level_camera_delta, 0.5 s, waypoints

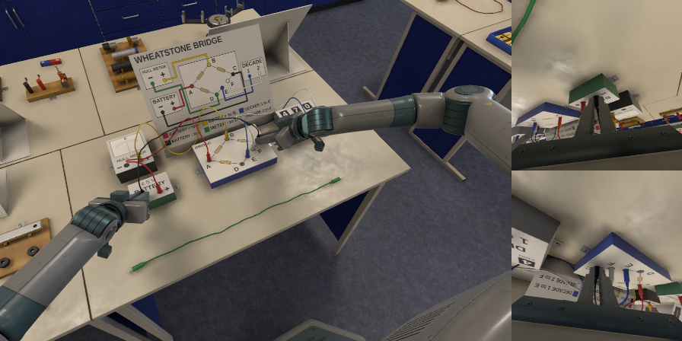R 37 769 689, -59 71 38, -55 -1 -84, 11. L -306 760 454, 3 71 71, -100 0 5, 11. Base. Camera 828, 2 81 59, 100 -3 0

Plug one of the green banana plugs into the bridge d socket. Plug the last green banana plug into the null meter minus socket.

R501500501500500499513 L501499499500500500513 B500501500
